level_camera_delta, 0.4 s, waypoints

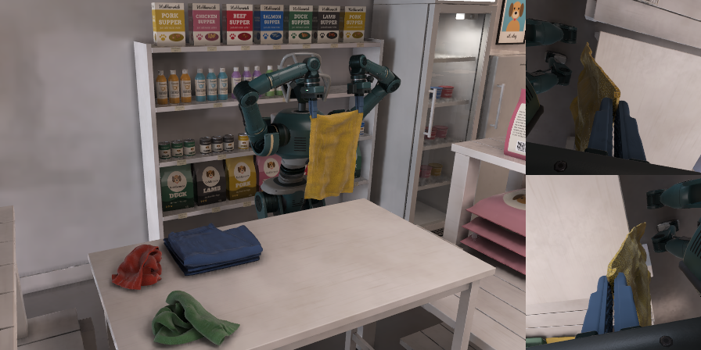R 216 401 1945, 7 99 -14, -44 15 88, 4. L 430 398 2049, 8 99 -14, 45 -16 -88, 4. Base. Camera 1723, 0 33 95, 100 -1 0

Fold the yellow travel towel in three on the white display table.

R505547492502500501496 L504547491501500501496 B500500500
